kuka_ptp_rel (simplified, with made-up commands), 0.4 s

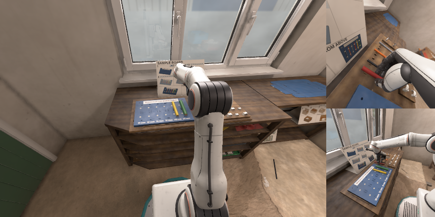R joints 4 27 81 -65 87 72, 680 -177 39, 0 -1 -100, 0 -100 1, 11, tips 21 49 176, 34 82 178, 9 81 178, -14 57 87, -30 57 78. Torso joints 284. Base. Head -7 42. Camera 25 146 578, 74 -9 -67, -12 -99 0

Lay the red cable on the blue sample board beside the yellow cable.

PTP_REL {A1 0.00, A2 -0.17, A3 -0.31, A4 -0.09, A5 0.46, A6 -0.49}
GRIP(0.0)
SET_ring({ring_x 0.2, ring_y 0.8, ring_z -4.8})
SET_little({little_x -1.2, little_y 1.6, little_z -4.7})
